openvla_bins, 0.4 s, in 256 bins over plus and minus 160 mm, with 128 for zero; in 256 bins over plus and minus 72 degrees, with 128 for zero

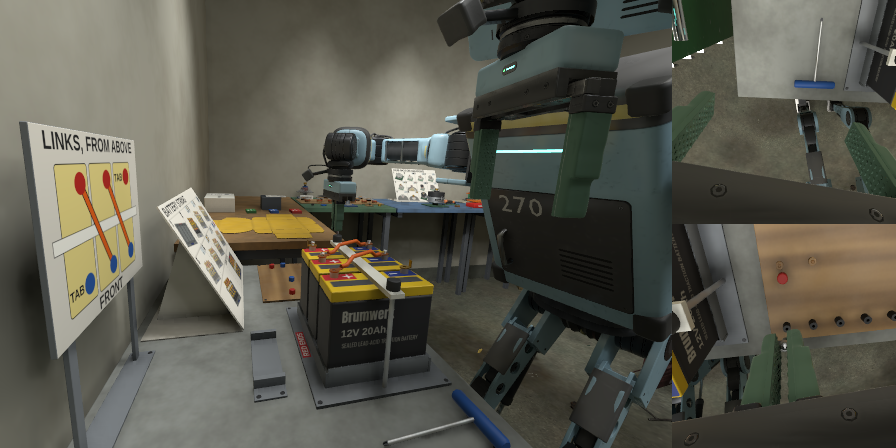R 3 5 849, -5 98 20, -39 -20 90, 7. L 168 -28 292, -4 98 19, -11 -19 98, 110. Base. Camera 352, 5 -98 -19

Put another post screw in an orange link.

128 116 59 127 127 127 0 128 128 128 128 128 128 254 128 128 128
